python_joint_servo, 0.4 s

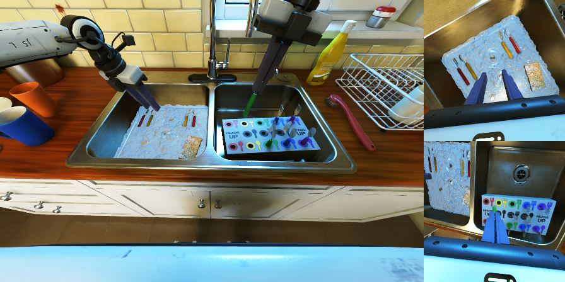R joints 129 28 -118 79 -46 83 -136, 498 -127 275, -4 20 -98, -4 -98 -20, 2. L joints 106 45 -109 82 -74 67 10, 588 234 141, 21 -22 -95, -42 -90 11, 40. Torso joints 301. Base. Head 0 52. Camera 145 0 489, 62 0 -79, 0 -100 0
right.servo_j([2.244, 0.486, -2.063, 1.387, -0.800, 1.451, -2.367])
right.gripper.move(0.002)
left.servo_j([1.858, 0.779, -1.902, 1.432, -1.290, 1.172, 0.178])
left.gripper.move(0.040)
torso.move(0.301)
base.move(0.000, 0.000, 0.000)
head.move(0.001, 0.908)

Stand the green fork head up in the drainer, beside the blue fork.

right.servo_j([2.274, 0.456, -2.148, 1.413, -0.911, 1.482, -2.371])
right.gripper.move(0.000)
left.servo_j([1.723, 0.553, -1.972, 0.966, -1.287, 1.274, 0.287])
